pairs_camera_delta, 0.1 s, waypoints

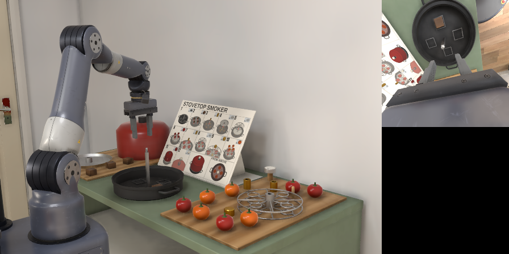R -174 24 1666, 4 98 21, -81 15 -57, 50. Base. Camera 562, -3 -98 -20

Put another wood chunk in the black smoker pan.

position x=-32 y=-15 z=+50 rotation rx=-0.2 ry=-0.3 rz=+0.6 | base forward=+0 left=+0 turn_left=+0.0
